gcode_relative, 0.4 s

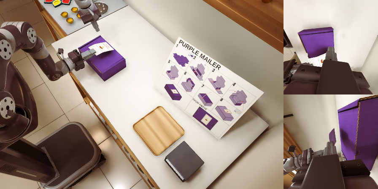R 480 71 138, 99 4 -10, -10 0 -100, 0. L 572 166 178, 15 -4 -99, 96 -22 16, 0. Base. Camera 249 -635 917, 30 39 -87, 78 -62 -1

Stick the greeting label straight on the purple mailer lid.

T1 G91 G1 X-2.9 Y-6.2 Z-30.4 A0.2 B3.6 C0.0 S0.0
T2 G91 G1 X-0.6 Y-59.8 Z-27.8
